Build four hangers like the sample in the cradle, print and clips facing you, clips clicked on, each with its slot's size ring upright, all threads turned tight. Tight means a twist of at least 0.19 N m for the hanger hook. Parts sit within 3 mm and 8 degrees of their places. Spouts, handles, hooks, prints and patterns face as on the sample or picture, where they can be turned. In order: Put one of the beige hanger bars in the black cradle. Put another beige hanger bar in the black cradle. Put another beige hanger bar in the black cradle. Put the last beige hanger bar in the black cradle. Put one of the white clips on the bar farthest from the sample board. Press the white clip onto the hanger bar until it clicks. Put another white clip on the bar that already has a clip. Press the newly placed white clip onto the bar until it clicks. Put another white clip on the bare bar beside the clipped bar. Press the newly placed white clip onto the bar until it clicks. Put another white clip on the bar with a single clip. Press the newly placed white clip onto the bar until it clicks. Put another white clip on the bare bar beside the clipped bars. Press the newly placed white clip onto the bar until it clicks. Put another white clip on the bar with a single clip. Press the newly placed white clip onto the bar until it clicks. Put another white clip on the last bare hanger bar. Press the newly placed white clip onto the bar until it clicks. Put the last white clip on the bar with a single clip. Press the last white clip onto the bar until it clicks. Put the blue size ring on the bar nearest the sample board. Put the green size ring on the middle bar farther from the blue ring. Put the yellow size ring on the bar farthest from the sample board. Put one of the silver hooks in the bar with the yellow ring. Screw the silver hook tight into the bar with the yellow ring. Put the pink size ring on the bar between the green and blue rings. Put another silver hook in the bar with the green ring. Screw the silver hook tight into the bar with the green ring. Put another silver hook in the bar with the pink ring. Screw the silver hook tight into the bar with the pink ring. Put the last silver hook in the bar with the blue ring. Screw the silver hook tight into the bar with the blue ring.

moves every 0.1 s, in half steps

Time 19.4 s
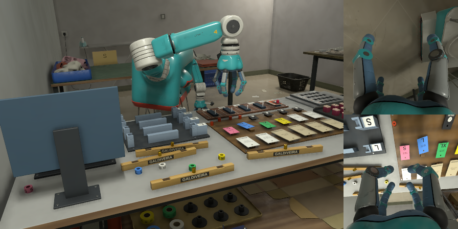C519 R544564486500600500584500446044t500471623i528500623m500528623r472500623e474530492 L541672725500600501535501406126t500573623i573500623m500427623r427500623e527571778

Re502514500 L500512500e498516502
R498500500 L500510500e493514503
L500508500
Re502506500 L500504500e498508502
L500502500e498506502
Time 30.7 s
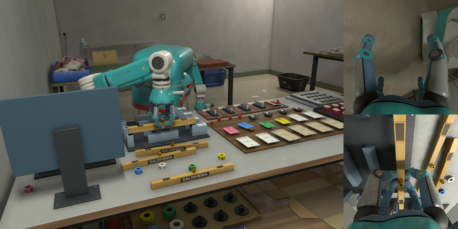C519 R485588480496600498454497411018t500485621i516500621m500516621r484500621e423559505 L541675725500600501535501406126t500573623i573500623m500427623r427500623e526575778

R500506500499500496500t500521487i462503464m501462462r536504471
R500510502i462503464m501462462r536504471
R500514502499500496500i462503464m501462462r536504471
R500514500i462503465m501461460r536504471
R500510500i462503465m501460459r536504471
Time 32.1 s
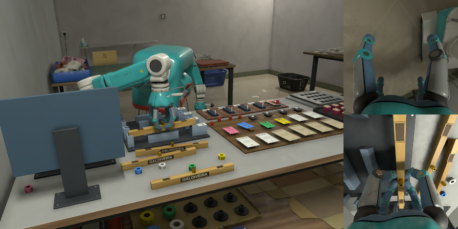C519 R485590480499600497454497411018t500485621i516500621m500516621r484500621e422561506 L541675725500600501535501406126t500573623i573500623m500427623r427500623e526575778

R502484500498502510500i462504463r536504470
Ri462504463r536504470
Ri462504463r536504470
Ri462504463r536504470
Ri462504463r536504470
Ri462504463r536504470
R498504500501498496500t500520488i462504463r536504470
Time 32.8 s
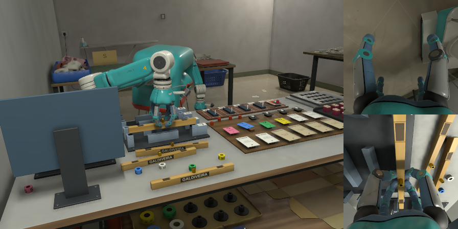C519 R485588480495600496453494412018t500485621i516500621m500516621r484500621e424559505 L541675725500600501535501406126t500573623i573500623m500427623r427500623e526575778

R496510499501498494500i462504463r536504470
R496514499i462504463r536504470
R500514500500500498500i462504463r536504470
R500510500i462504463r536504470
R500504500i462504464r536504470
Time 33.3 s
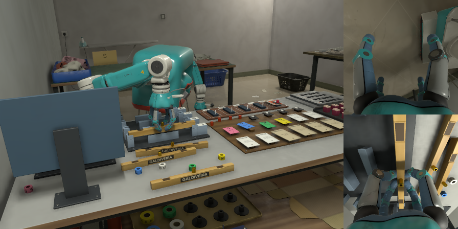C519 R485592480498600497454496411018t500485621i516500621m500516621r484500621e422561506 L541675725500600501535501406126t500573623i573500623m500427623r427500623e526575778

Ri462504463r536504470
Ri462504463r536504470
Ri462504463r536504470
Ri462504463r536504470
R500498500t500515492i470502477m501469475r528502481
R500500500t500504498i490501495m500489495r509501496
Rt500499500i501500500m500501500r499500500
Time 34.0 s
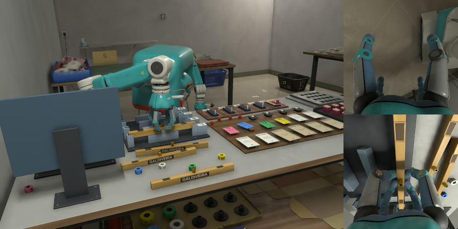C519 R484592480498600497454496411020t500484621i516500621m500517622r484500621e422561506 L541675725500600501535501406126t500573623i573500623m500427623r427500623e526575778

Rt500498500i502500500m500502500r498500500
Rt500497500i503500500m500503500r497500500
Rt500497500i503500500m500503500r496500500
R500496500t500497500i503500500
R500482500t500498500m500502500
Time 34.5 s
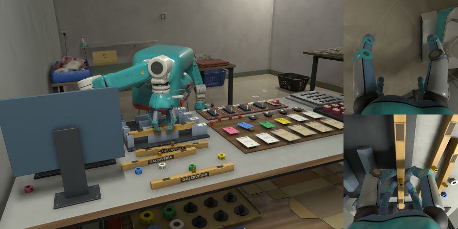C519 R485592480498600497454496411028t500479621i521500622m500521622r479500622e422561506 L541675725500600501535501406126t500573623i573500623m500427623r427500623e526575778

R498466500t500497500i504500500m500503500r497500500
R488452500t500496501i504500501m500504500r496500501
R472444497t500496502i504500501m500504501r496500501e491484506
R443446491t500497502i503500501m500504501r497500501e471482523
R425458476t500498501r498500501e459478535
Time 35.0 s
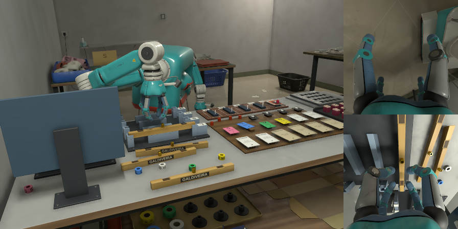C519 R476580479498600497454496411038t500474623i525500623m500526623r475500623e420558508 L541675725500600501535501406126t500573623i573500623m500427623r427500623e526575778

R440482440500500498500i502500500e480478519
R473504405t500499500r499500500
R503522389498498500500i501500500r499500500
R519530386
R526532385
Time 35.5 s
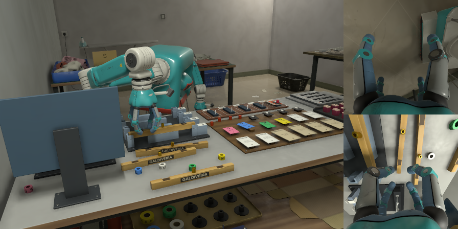C519 R473583453499600497454497411040t500473623i527500623m500527623r473500623e424553505 L541675725500600501535501406126t500573623i573500623m500427623r427500623e526575778

R528532385498500498500e576494451
R530532385
R526530395
R517516432496498499500
R511504465
